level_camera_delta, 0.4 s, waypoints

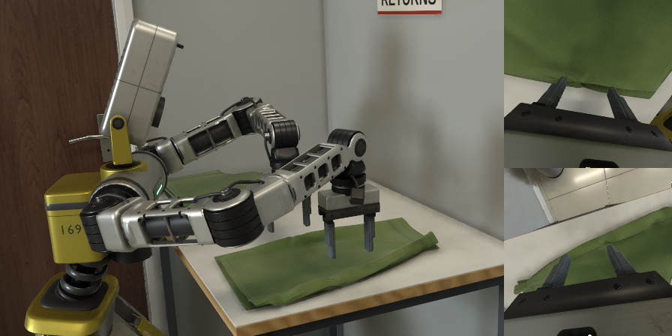R 161 492 1218, 0 100 0, -96 0 -29, 70. L 50 505 1425, 0 100 0, -96 0 -29, 76. Base. Camera 1389, -2 25 97, 100 7 0

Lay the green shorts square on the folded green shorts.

R493504514500500500500 L537497519500502500491 B500500500
